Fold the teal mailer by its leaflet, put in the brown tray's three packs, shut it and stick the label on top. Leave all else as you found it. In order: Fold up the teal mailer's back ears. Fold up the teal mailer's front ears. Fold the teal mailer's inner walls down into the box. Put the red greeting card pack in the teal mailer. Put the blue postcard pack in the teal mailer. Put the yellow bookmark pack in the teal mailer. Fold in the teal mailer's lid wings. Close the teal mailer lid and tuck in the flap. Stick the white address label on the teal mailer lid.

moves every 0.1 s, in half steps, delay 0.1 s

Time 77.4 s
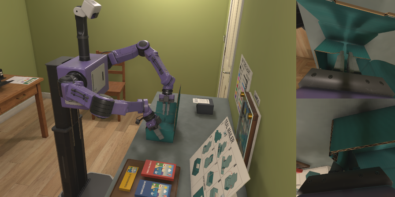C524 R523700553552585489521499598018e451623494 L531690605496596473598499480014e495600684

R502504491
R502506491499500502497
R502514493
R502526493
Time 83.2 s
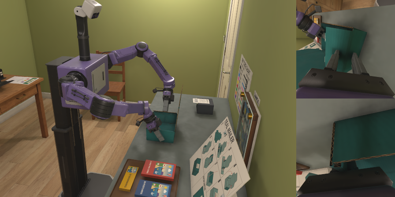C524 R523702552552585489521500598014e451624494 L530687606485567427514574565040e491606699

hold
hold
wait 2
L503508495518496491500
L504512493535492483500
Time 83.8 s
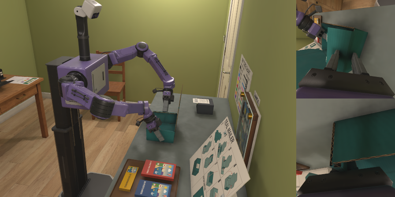C524 R523702552552585489521500598014e451624494 L530687605485567427514574565040e491606699

L508516490547488476500
L510520491552486470500
L513524493553484466500
L514526497549486465500
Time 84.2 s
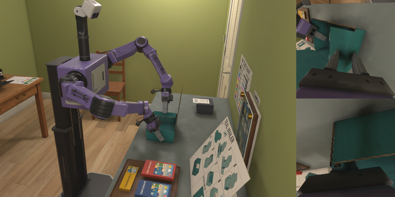C524 R523702552552585489521500598014e451624494 L530688604497582442518557580041e491593688

L512522499536490472497e478438390
L510516499e492480452
Le506510507
Le515526533
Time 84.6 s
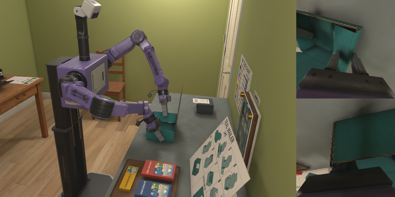C524 R523702552552585489521499598014e451624494 L531691604513592462520535592038e487580670

Le518536547
Le518542553
L504506499500500500503e519548557
L504508499503498497497e515544544
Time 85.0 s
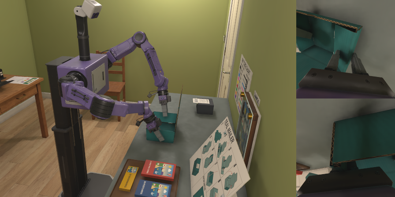C524 R523702552552585489521500598014e451624494 L531691604514592463520534592038e490584676

L508516500515496486496e505500478
L511524495528492470500e483452393
L515532494535492458500e461426322
L518538498538492453497e441436290
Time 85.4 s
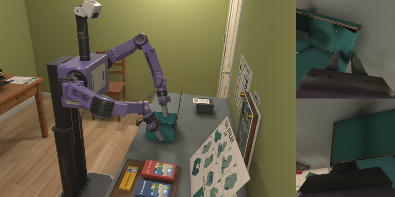C524 R523702552552585489521500598014e451624494 L532692604521593469520527594036e491586675

L519546501531494453500e447472313
L517546504522496455495e473510377
L516532504511498468500
L512520505502500483491
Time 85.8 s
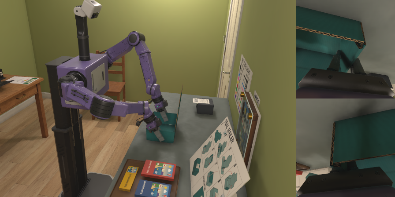C524 R523702552552585489521500598014e451624494 L534698604545588488520503598031e483579646

L509506512
L507506511500500498490
L507502511501500498490
L505502505502500500492
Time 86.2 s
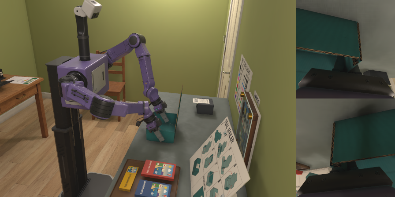C524 R523702552552585489521500598014e451624494 L535700605552585489520501598016e484581646

hold
L505504503500498500497
L505514503
L503524503
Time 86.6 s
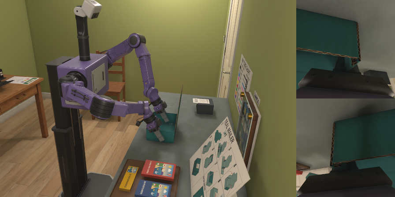C524 R523702552552585489521500598014e451624494 L535700606552585489521500598014e484581646

L503536503500500500507
L503544503
L503542503
hold
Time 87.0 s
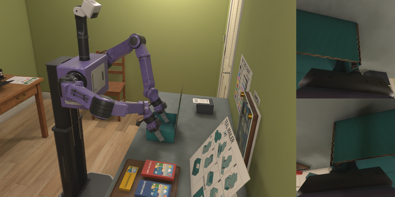C524 R523702552552585489521500598014e451624494 L535702606551585489521500598014e485582646

hold
R502510501500498500517 L505532503501500496516
hold
L507530502
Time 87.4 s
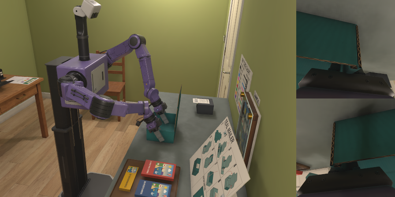C524 R523702552551585489521500598030e451624494 L534703606549586489521501598030e485582645

hold
R503512497496500499500 L507528502502500491500
R504518493486500501500 L510526508514500488500
R505524488476500504500 L510524514523500486500e497520464
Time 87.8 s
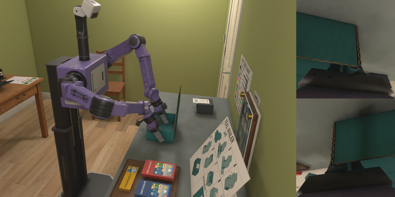C524 R523702552551585489520500598031e451624494 L534703606549587489521501598030e485582645

R505526488478500503500 L509524512522500488500e500520469
L508524508
hold
R507522496 L507522502
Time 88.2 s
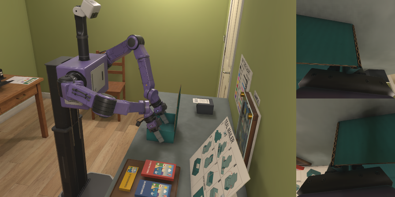C524 R523702551549585481520510598031e454623497 L535703607551586498521490597030e483582640

R508514498 L507516502e512514505
R508508498 L507510502e511510512
Le511510512
R508508498 L506508500
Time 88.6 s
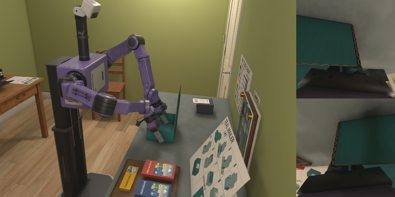C524 R523702551549585481520511597031e454622497 L535703607551586498521490597030e483582641

hold
L506510500
hold
R506510499498500499506 L506512500501500496506
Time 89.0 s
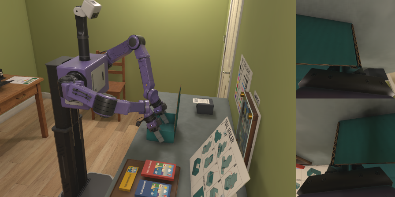C524 R523702551550585481520511597031e454622497 L535702607552585499520489597030e484582642

R505494497500502500500 L506494499500500498500
R503468497502504501510 L505464497496502501504
R496436499510504506500e481472480 L499428496492502510500e476446545
R483412504517502512500e470462470 L483394498485502520500e475430591
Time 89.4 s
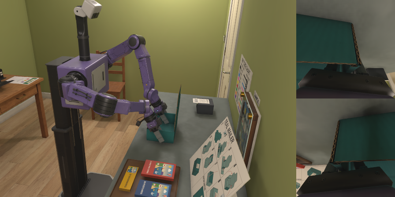C524 R523701550549585480520511597041e454622497 L535701607552586498521489597040e483581643

R469400510525502518500e461460467 L475384508479500532500e490444647
R466396513530502521500e459458467 L479390522474502537500e507478690
R467414494543506514500e429480446 L504408547472504544500
R471442460563516503500 L526430572471508547500
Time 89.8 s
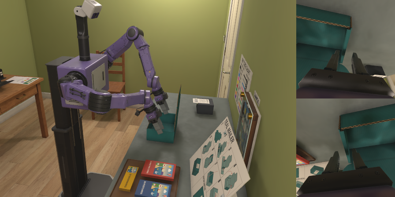C524 R520686551542590490521501598041e448615492 L533684608540591490521501598040e481572662

R470470429579526493500 L544444592469510549500
R466480407587532486500 L550450601469510547500
R465484402590534481500 L551450603469510547500
R467482401590536481500 L551452605469510547500
